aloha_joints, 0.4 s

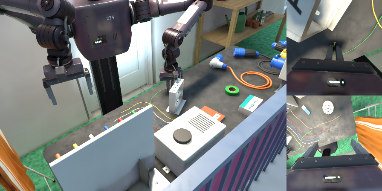R joints 140 32 -128 90 -84 41 137, 508 -221 264, 0 0 -100, 0 -100 0, 110. L joints 112 65 -127 133 -69 -6 134, 343 245 12, 4 -1 -100, -34 -94 0, 10. Torso joints 662. Base. Camera 1129 -203 705, -73 27 -63, 39 92 -6
[1.963, 1.128, -2.222, 2.317, -1.212, -0.105, 2.341, 0.09, 2.451, 0.551, -2.240, 1.578, -1.458, 0.715, 2.385, 1.00, 0.662, 0.000, 0.000, 0.000]

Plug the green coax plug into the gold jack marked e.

[1.983, 1.131, -2.206, 2.327, -1.235, -0.083, 2.353, 0.00, 2.452, 0.552, -2.240, 1.579, -1.459, 0.715, 2.385, 1.00, 0.662, 0.000, 0.000, 0.000]
